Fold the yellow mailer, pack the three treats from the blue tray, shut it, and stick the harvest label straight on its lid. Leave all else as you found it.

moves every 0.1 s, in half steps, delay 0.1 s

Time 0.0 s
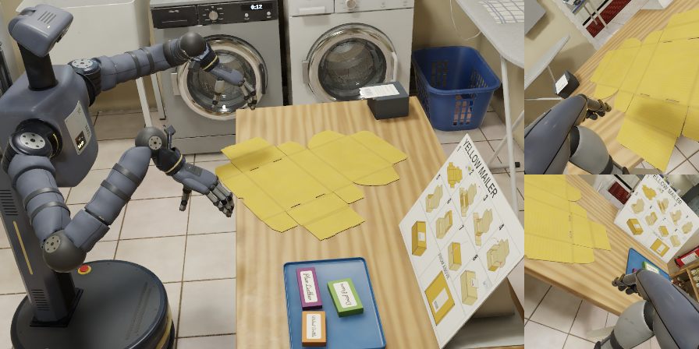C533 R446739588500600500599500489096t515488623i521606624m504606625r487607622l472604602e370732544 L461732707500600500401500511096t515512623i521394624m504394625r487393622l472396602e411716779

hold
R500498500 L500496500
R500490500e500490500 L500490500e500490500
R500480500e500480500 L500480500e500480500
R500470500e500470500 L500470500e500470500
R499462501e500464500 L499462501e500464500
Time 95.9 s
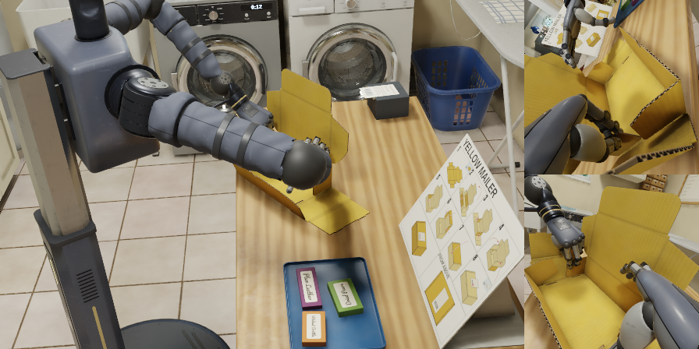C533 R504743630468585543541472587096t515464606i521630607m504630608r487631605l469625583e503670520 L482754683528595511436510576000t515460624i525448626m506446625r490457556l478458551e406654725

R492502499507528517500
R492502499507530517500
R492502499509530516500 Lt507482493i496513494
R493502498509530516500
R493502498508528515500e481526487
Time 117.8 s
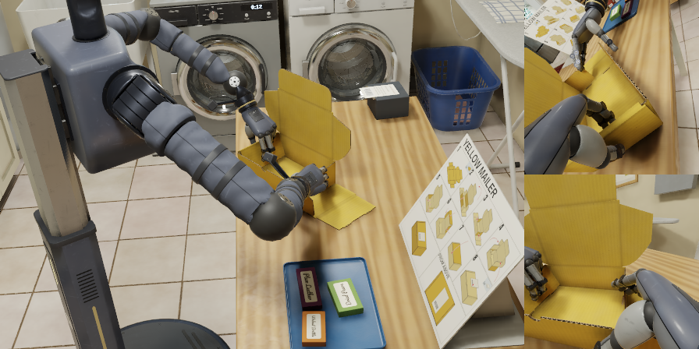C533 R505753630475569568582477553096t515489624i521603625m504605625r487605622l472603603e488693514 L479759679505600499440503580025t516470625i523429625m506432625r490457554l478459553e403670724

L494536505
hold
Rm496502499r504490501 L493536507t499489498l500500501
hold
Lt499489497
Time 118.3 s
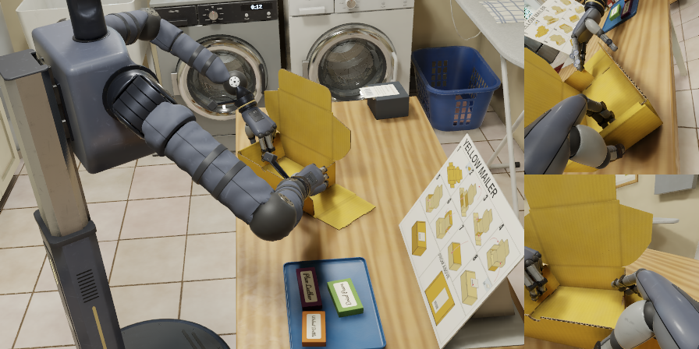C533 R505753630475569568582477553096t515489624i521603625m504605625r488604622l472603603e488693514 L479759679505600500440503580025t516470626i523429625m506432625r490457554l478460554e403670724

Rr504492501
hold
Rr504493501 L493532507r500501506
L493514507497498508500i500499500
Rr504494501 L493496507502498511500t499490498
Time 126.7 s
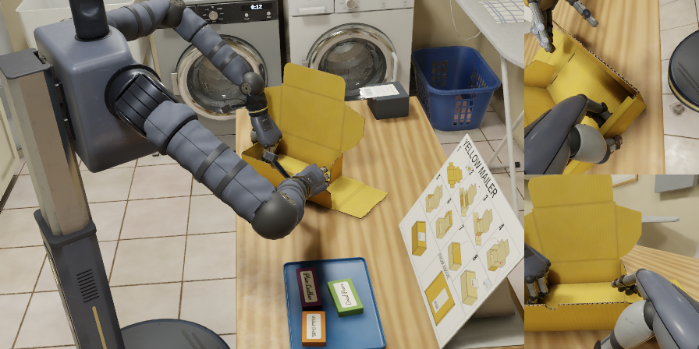C533 R506754631475569568582478553096t515489624i521603625m504604626r488605622l472604603e488693514 L478761680479594528443465575006t519457623i523435624m507438623r490457558l478459552e422658716

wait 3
L501498499
hold
Lt500473485r500500498l500499499
Rl500499501
hold
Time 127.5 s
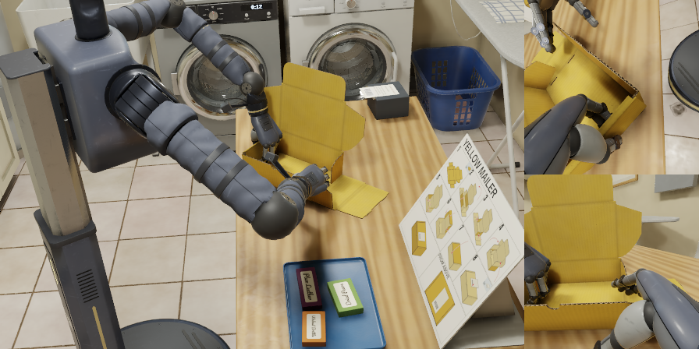C533 R506754631475569568582478553096t515489624i521603625m504604626r488605622l472604602e488693514 L478761680479594528443465575006t518457623i523435624m506439623r490456557l478459552e422658716

hold
L500490500t499476488i499510497m500509496
L500480500t497484493i499506498m500505498
L499478501489500491500t496490496i499503499m500502499
Rl500501500 L499482501476500482500t496493498i500501500m500500501
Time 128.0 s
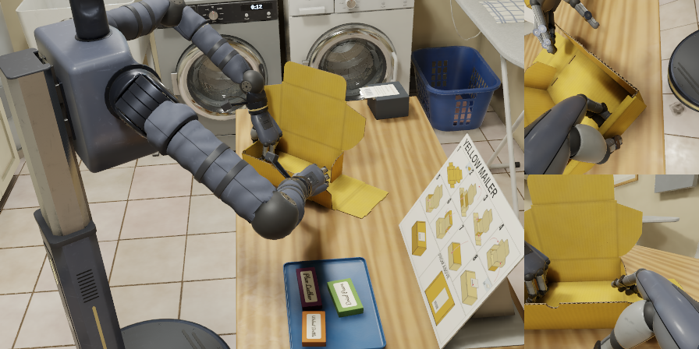C533 R506754631475569568582478553096t515489624i521603625m504604626r488605622l472603603e488693514 L478760680479594528444465575006t518458623i523436624m506439623r490456557l478458551e422656716

L496488504470498478500t497493498i500498501m500498501
L494496505469498477500t499492497i501497501m500496502
L497508505469498477500i500497501m500496501
Rl500499501 L498518504473498479500t501487496i500497500
L500520500482498486500t501485496i500498500m500498500r500502500
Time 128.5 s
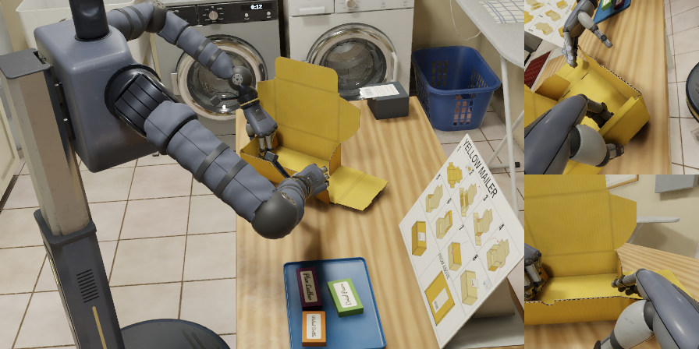C533 R506754631475569568582478553096t515489624i521603625m504604626r488605622l472603603e488693514 L478757680494600507440491580019t515469626i523434624m506437624r490455557l478458551e406665724

Rl499499500 L501516499t500485496l501501501
Rl499500500 L502512496i500499500r500502500
L500512497t498485496r500502500l501501502
L500514497r500502501
Rl499503499 L500516497m500499500r500502502
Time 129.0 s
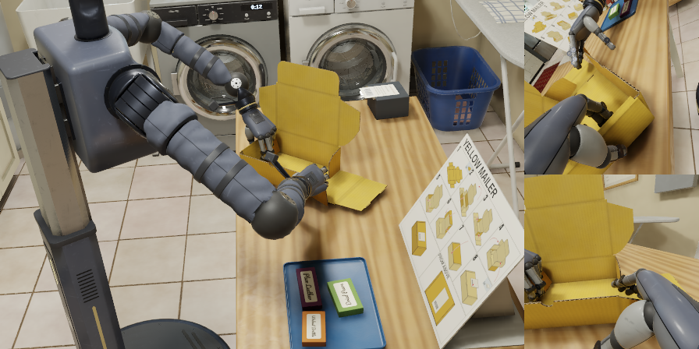C533 R506754631475569568582478553096t515489624i521603625m504604626r488605622l472601604e488693514 L478761680501600498440502580025t518472626i523431625m506435624r490456557l479459552e402671724

L497516500m500499501l500500501
L496516501t497485497
L497516500
Rl500499500 L499516499
Ll501500501
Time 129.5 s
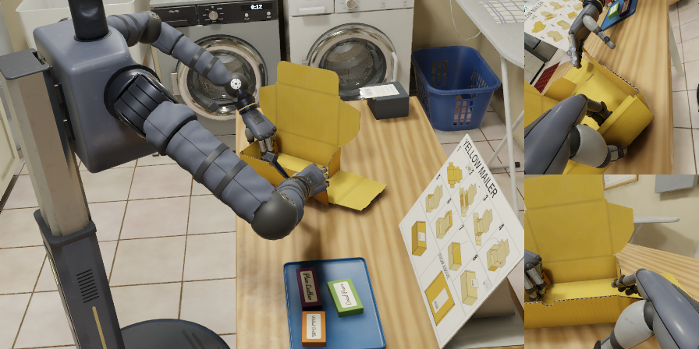C533 R505754631475569568582478553096t515489624i521603625m504604626r488605622l471604602e488693514 L478762680502600498439502580025t518472626i523431625m506434625r489456558l478459553e402672724

Rl501500500 L497512500
L496512501r500502502
hold
Rl500498501 L497512500
hold
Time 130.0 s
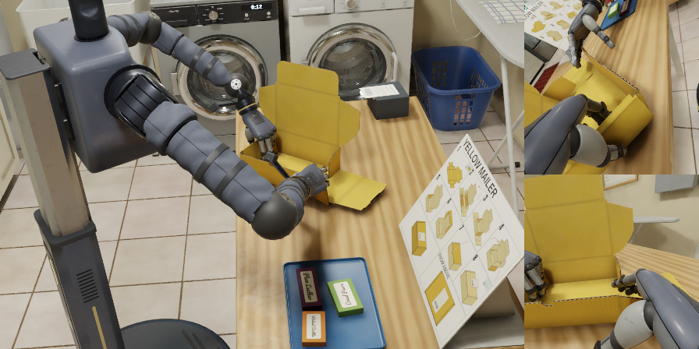C533 R505754631475569568582478553096t515489624i521603625m504604626r488605622l472604602e488693514 L478762680502600498440502580025t518472626i523431625m506434625r489456558l479459554e402672724

hold
Rl499500500
Rl499499501 L497510500
L497492500499500501500t497487497i500499501
Rl500497502 L497472500504500504500l500501501
Rl501496502 L502470496512498511500r501502501
Rl500498501 L502482493523498517500
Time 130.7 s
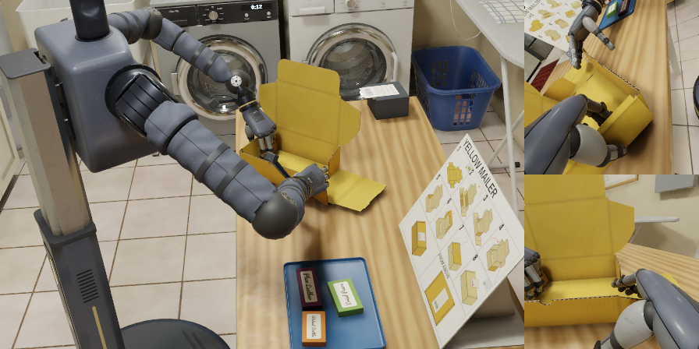C533 R506754631475569568582478553096t515489624i521603625m504604626r488605622l472601604e488693514 L478759681498600502440498580025t517472627i523430625m506434625r489457560l478460554e403669724

Rl500499500 L503494492529500520500m500499500
L505500493527500521500
Rl500502499 L503508497526498520500t499492498
Rl500504498 L501512499523500517500i500501499
L501518499516500510500
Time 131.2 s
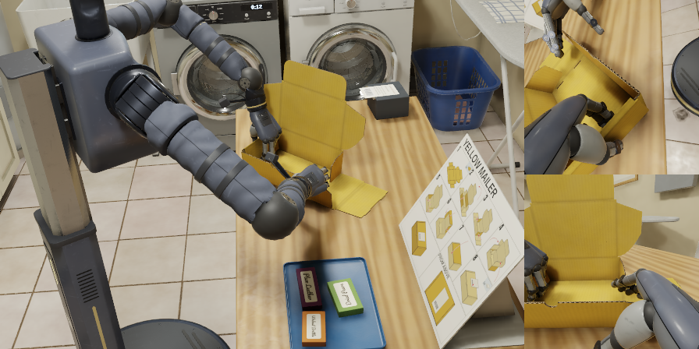C533 R506754631475569568582478553096t515489624i521603625m504604626r488605622l472601604e488693514 L478758680480594526443467575018t516463625i523429626m506432625r490458561l478460555e419657718

L502520496508500503500i500503499
L500516497m500501500l500500501
Rl500499501 L500506500501500501500
Rl500499501
Rl499500500
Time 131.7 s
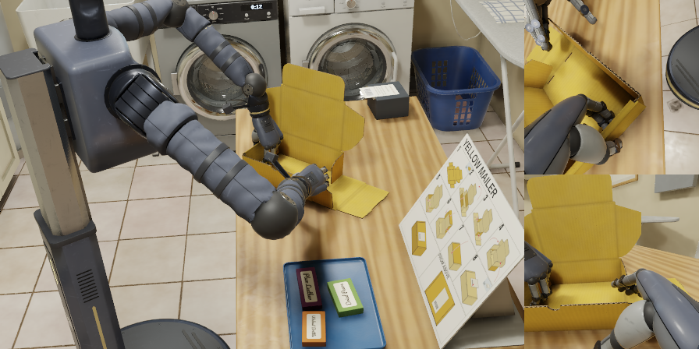C533 R506754631475569568582478553096t515489624i521603625m504604626r488605622l472603603e488693514 L478761680476592531444461573016t516462624i523429625m506433625r490458561l478460555e425657714

Rl500501500
Lt502491497i499507499m500506498r500501501l501500500
L499502501t503479491i499514497m500512495r499500500l501500499
L499502501499500499500t505468483i498519494m499517492r499500498l500499498
L500500503495500497500t504471485i498517494l500499498
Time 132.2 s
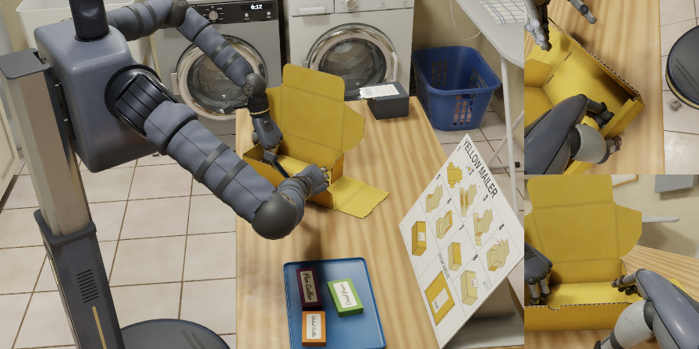C533 R506754631475569568582478553096t515489624i521603625m504604626r488605622l472604603e488693514 L478762680477592531444461573008t517457623i523433624m506436624r490459561l479460555e425657714

L499498501495500497500m499515493r500499497l500499498
L499498501497500497500l500499498
L500498500497500497500m500513494r500499497l500499498
hold
hold
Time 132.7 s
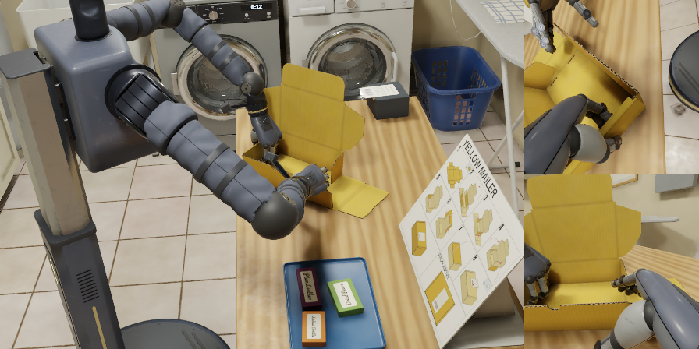C533 R506754631475569568582478553096t515489624i521603625m504604626r488605622l472604603e488693514 L478762680479594527443466575006t518457623i523436624m506439623r490457558l478458552e422658716

Rl500498501 L500488500501500501500t502474487i499510497m500510496r500500498l500500499
L500478500t501481492i500506499m500506498
Rl500500501 L499478501491500492500t500488495i500503500m500503499
L497482503477500483500t499491497i500501500m500502499
L497488505470498478500t498493497i500501499m500498500
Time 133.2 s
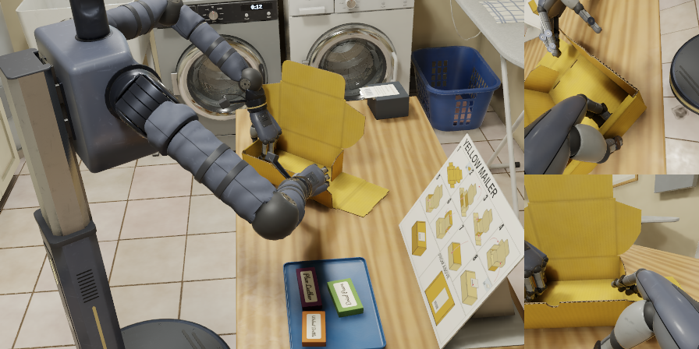C533 R506754631475569568582478553096t515489624i521603625m504604626r488605622l472603603e488693514 L478758680481595525443468576006t518459624i523436624m506440623r490456556l478458551e420656717

L497496505468498475500t498491497i500500499m500496501
L498506504469498477500t499489496i500498500
L498516504473498479500t499487496i500497501m500498501l501500500
L501520501484498485500t499486496i500497501m500499501r500501500
Rl499502499 L500518500m500499501r500502500l501500501
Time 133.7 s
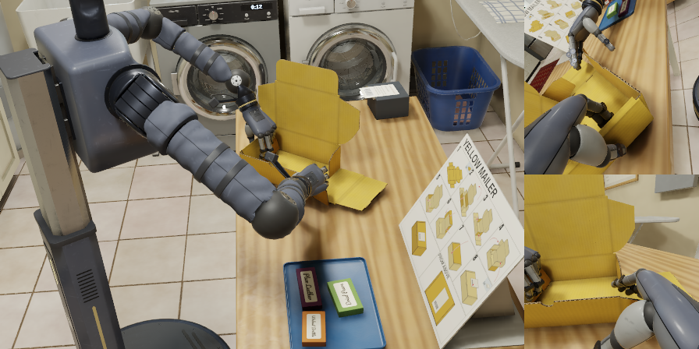C533 R506754631475569568582478553096t515489624i521603625m504604626r488605622l473602604e488693514 L478760680500600499440501580022t517471626i523433624m506436624r490456556l478458551e404668724

L500514497t498485496r500502501
Rl499502499 L499516496m500499500l501501502
L499518496
Rl499500500 L499520496r501502502
L497520500
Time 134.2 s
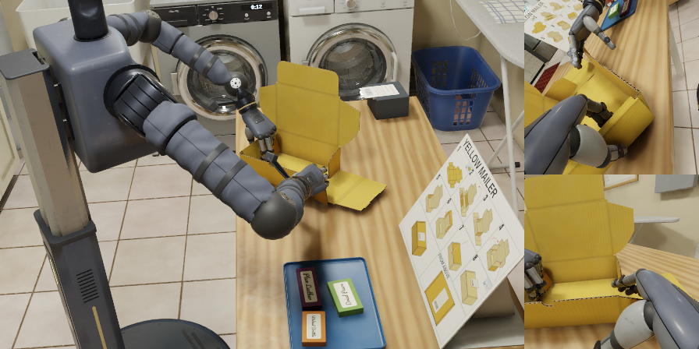C533 R505754631475569568582478553096t515489624i521603625m504604626r488605622l472604602e488693514 L478761680502600499440502580024t519472626i523432625m506435624r489456557l479459552e403671724

L496518501l500500501
L496516498r500502502
Rl500499500 L497516497
Rl500499501 Lr500502502l501500501
Rl500498501 L497514500
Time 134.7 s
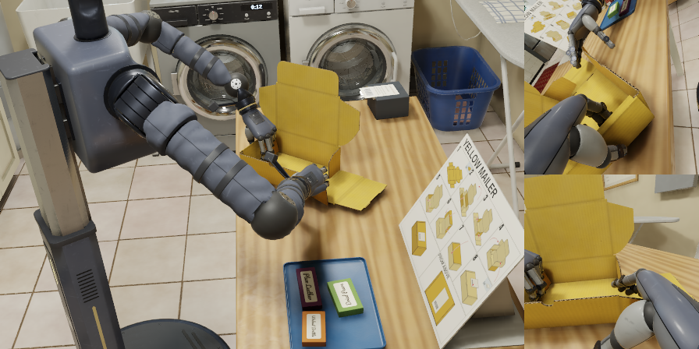C533 R505754631475569568582478553096t515489624i521603625m504604626r488605622l472603603e488693514 L478762680502600499440502580024t518472626i523432625m506435624r490456557l478459553e403671724

Rl500499501 L497514500
Rl501498501
hold
Rl500499500
Rl499501499
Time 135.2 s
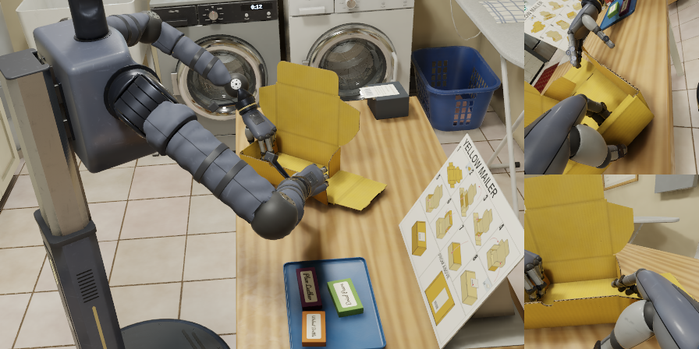C533 R505754631475569568582478553096t515489624i521603625m504604626r488605622l473602604e488693514 L478762680502600499440502580024t519472626i523432625m506435624r490456558l479459554e403671724

hold
Rl499503499 Lt497485497
Rl500500501 L497498500499498501500t497486497i501499500m500499500r500502502
Rl500501499 L496476501501498504500
Rl501497501 L499470496509500510500r500502501l500500501
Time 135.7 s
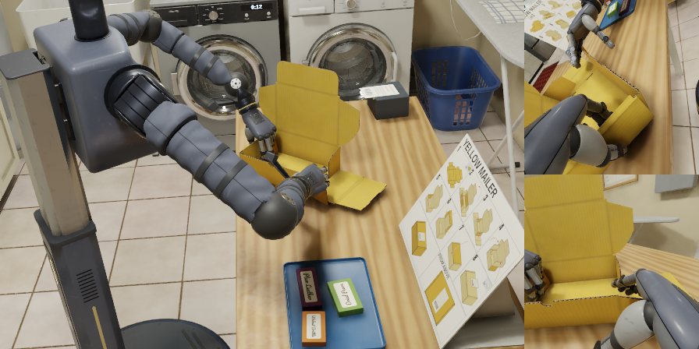C533 R506754631475569568582478553096t515489624i521603625m504604626r488605622l472605602e488693514 L478761680501600500440501580023t518471626i523432625m506435624r490456559l479459554e403671724

Rl501496502 L502480493519500515500
Rl500497502 L503492492526498520500r500502501
Rl500497502 L505500493529498520500e574446466
Rl500496502 L504506496527500519500t498491497e566460463
Rl500501500 L501510499524500518500t499493498l501501501
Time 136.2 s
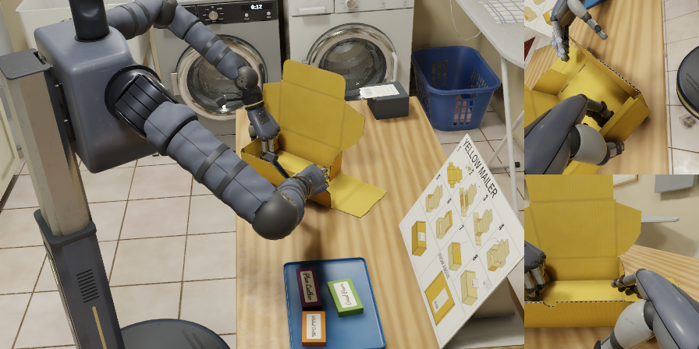C533 R506754631475569568582478553096t515489624i521603625m504604626r488605622l472600605e488693514 L478758680484597521442474577018t517465625i524430625m506434624r489458561l478459555e416657720

Rl500504498 L501516499516500512500i499502500
L501522499510500505500
L500516497504500502500
L500506500
hold
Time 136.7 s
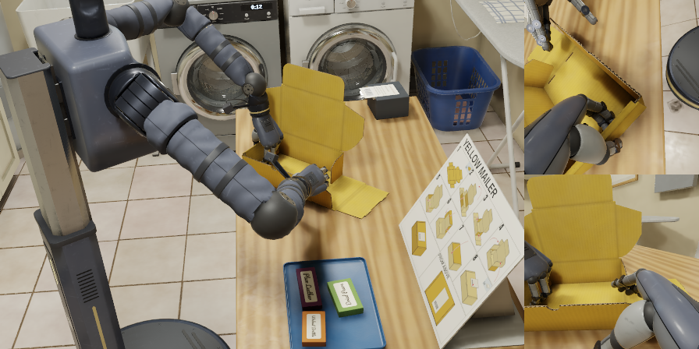C533 R506754631475569568582478553096t515489624i521603625m504604626r488605622l473603603e488693514 L478761680477592531444462573015t516461624i523430625m506433624r490459561l479460556e425656714

hold
Lt501495499i500504500m500502500r500500501
Lt503486495i499511497m500509497
L499502501499500499500t504474488i498517495m499514494r500500499l500499499
L499500501495500497500t505469484i498519494m499516493r500499497l500499498
L499498501495500497500m499515493
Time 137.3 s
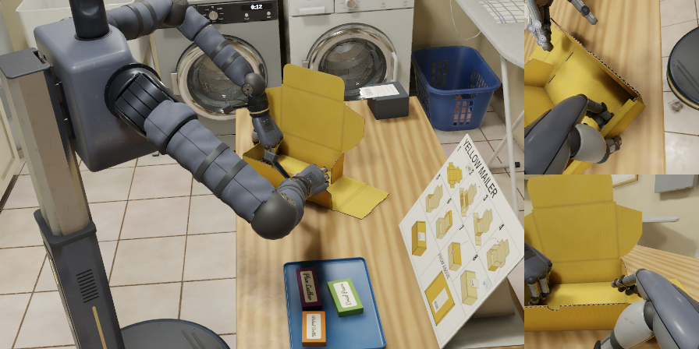C533 R506754631475569568582478553096t515489624i521603625m504604626r488605622l473603603e487693514 L478761680478593529443463574007t517457623i523435624m506437623r490458561l478460555e425656714

L499500501497500497500r500499497l500499498
L497500500499500499500t503471485l500499498
Lr500499498l500499498
hold
hold
L501490501501500501500t502478489i499510496m500509496r500500498l500500499
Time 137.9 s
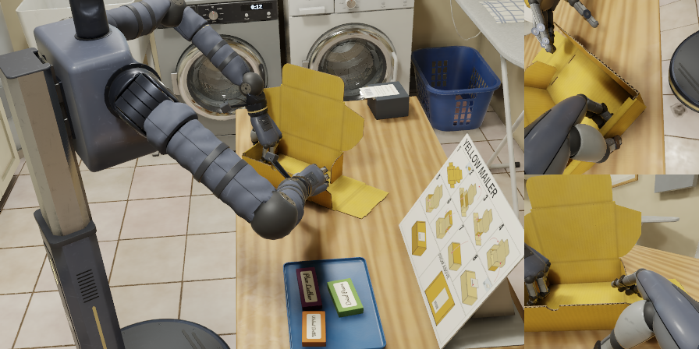C533 R506754631475569568582478553096t515489624i521603625m504604626r488605622l473603603e488693514 L478761680479594527443466575006t518457623i523436624m506438623r490456558l478458552e423657715

L500480500t501485494i499506498m500505498
L500478500491500492500t500490497i499504499m500503499
Rl499500500 L497480503477500483500t499493498i500502500m500501500r500501499
L497488505470500478500t499493498m500499501l501500500
L495496507469498477500t499491497m500497501
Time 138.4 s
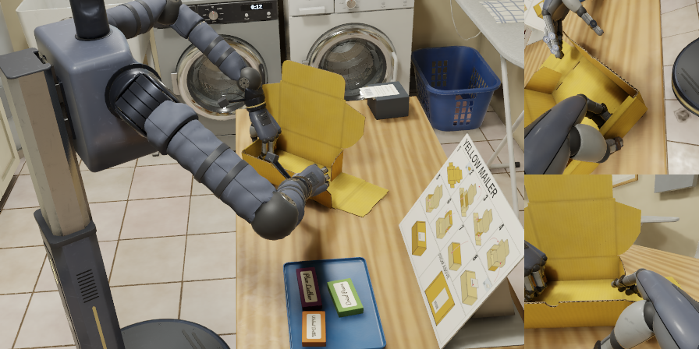C533 R506754631475569568582478553096t515489624i521603625m504604626r488605622l473603603e488693514 L478757680484597520442474577009t518462625i523436624m506440623r490455557l478458551e417657719

L498508504470498476500t499489497i500499500
Rl500499501 L500516503473498479500t499488496i500498500m500497501
L499518501482498486500i500497500r500502500
Rl500499500 L500516500l501500501
L500514497t498484496r500502501
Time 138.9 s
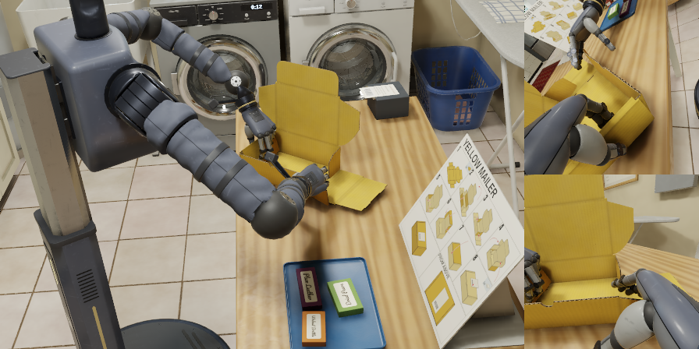C533 R506754631475569568582478553096t515489624i521603625m504604626r488605622l472603603e488693514 L478760680501600498440502580022t518471627i523433625m506436624r490455557l478458551e402670724

Rl499502499 L500518497t497484496l500501502
Rl499502499 L502518496l500501502
Rl499503498 L500520497r500502502
Rl499502499 L499518499
Rl500501500 L499518501
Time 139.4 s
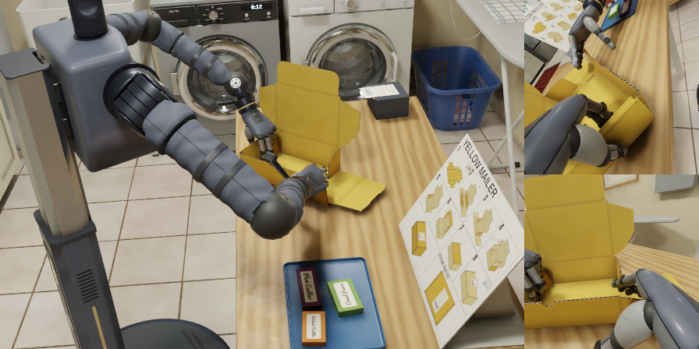C533 R505754631475569568582478553096t515489624i521603625m504604626r488605622l472603603e488693514 L478761680502600498440502580023t519472627i523432625m506436624r489456557l478459553e403671724

L497518500r501502502l501500501
L499518499
Lm500499500
Rl500499501 L497516500
hold
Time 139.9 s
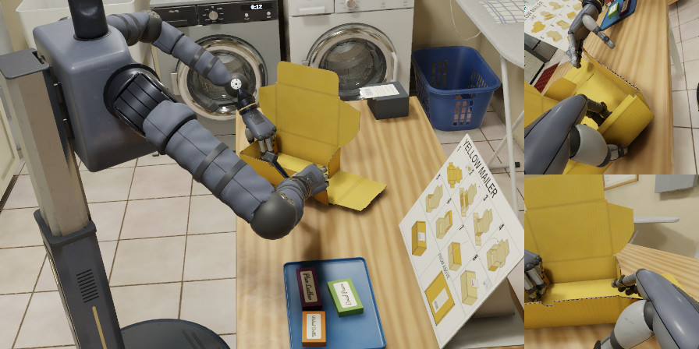C533 R505754631475569568582478553096t515489624i521603625m504604626r488605622l472604603e488693514 L478762680502600499440502580023t519472627i523432625m506436624r490456557l478459554e403671724

Rl500499500
Lr500503502
hold
Rl499502499
hold
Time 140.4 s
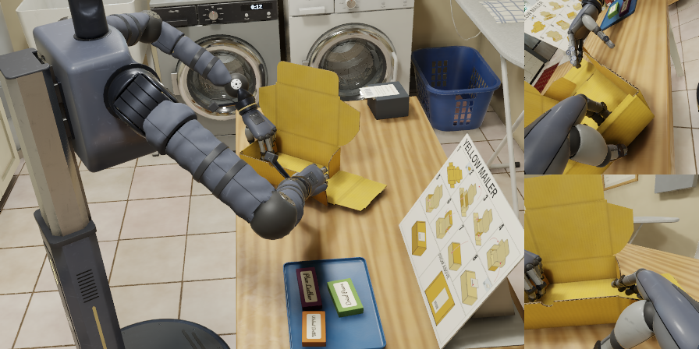C533 R506753631475569568582478553096t515489624i521603625m504604626r488605622l473600604e488693514 L478762680502600499440502580023t519472627i523432625m506435624r490456558l479459554e403671724

Rl499503498
Rl499503498 L497508497502500506500t497483496m500501500r500502501
Rl499503498 L499504496515500514500
L499502493522498518500r500501500l500500499
R497500500l499504498 L499500493524498518500
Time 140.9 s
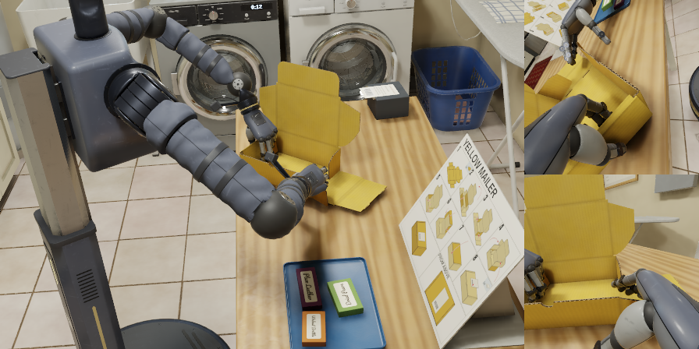C533 R506754631475569568582478553096t515489624i521603625m504604626r488605622l472602604e488693514 L478762681495600507440491580020t518468626i523432625m506436624r490457559l478459554e407667723

R490500495500504500500 L498500494526500520500t498487496
R485498492500508500500l499504498 L497500497526500520500i500501500
R481500490500510500500l499500500e495502488 L497500500520500514500t499492498i500502500e538480477
R477500489500512500500l500498501e492504488
R471500488500516500500e487506488 L499500501503502500500e497506503
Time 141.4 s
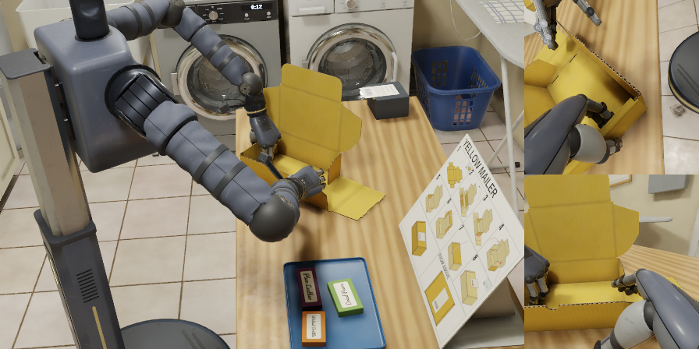C533 R503754629479569569585478548096t515489624i521603625m504604626r488605622l471604602e487693512 L477762680479594527444466575012t516460624i524432625m506436624r490457558l478459553e422657716

R465500488500518500500e482510489
R460502488500518500500l500502499e481516490 L499500501500502500500m500501499
R458502486500520500500e479520492 L501498499500502500500t501495498m500502499
R460500488501520501500e478522496
R459500490501518501500l500501499e477522499 L501500499500502500500i500499500
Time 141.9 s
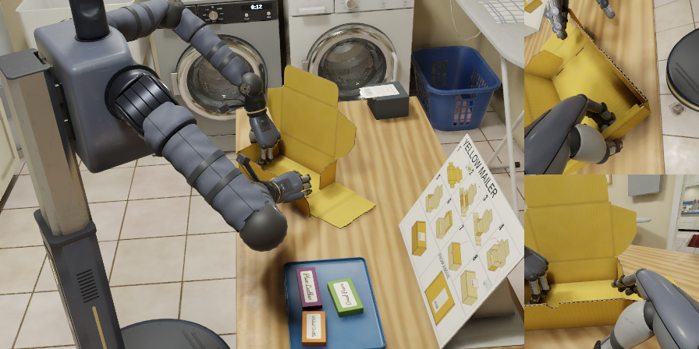C533 R493754625491569571592478533096t515489624i521603625m504604626r488605622l472603603e482696509 L477762680480594528446466577013t516462625i523433625m506436624r490457558l478459553e421659716

R462500493500518500500 Lm500501500
R465500494500516500500 L500500500500500500500
R470500497500514500500 L500500500500500500500
R476500497500512500500 L500498500500500500500t500490497m500499500
R485500498500508500500l499503498 L500500500500500500500
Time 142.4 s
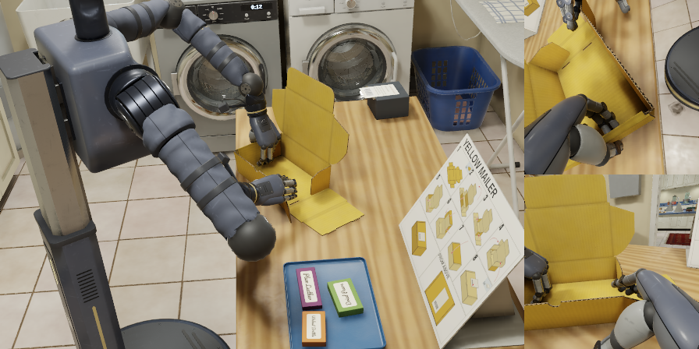C533 R484753624502569572596478519096t515489624i521603625m504604626r488605622l473601604e476702509 L477762680481594528448466578016t516465625i523432625m506437624r490456558l478459553e421659716

R492502499l499504498 L501500501500500500500
R496502501500502500500l498504498
hold
hold
R499500499
